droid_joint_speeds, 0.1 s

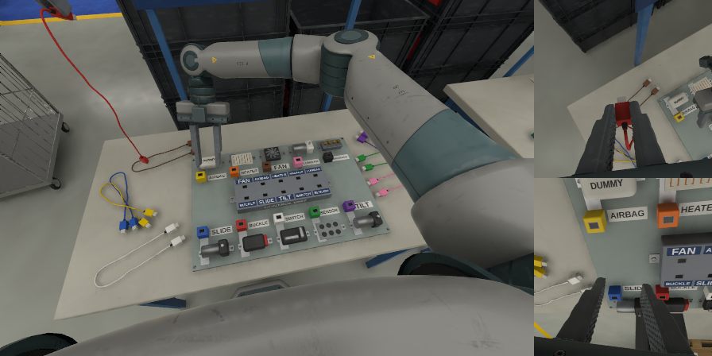R joints 85 5 -97 72 -61 87 79, 532 84 135, -51 13 -85, -25 -97 0, 46. L joints 131 43 -113 86 -68 79 17, 695 292 471, 31 -13 -94, -37 -93 0, 19. Torso joints 794. Base. Head -11 57. Camera 125 -11 643, 53 -10 -84, -19 -98 0

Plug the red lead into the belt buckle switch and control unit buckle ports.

[0.00, 0.00, 0.00, 0.00, 0.00, 0.00, 0.00, 0.64, 0.00, 0.00, 0.00, 0.00, 0.00, 0.00, 0.00, 1.00, 0.000, 0.000, 0.000, 0.00, 0.00, 0.00]
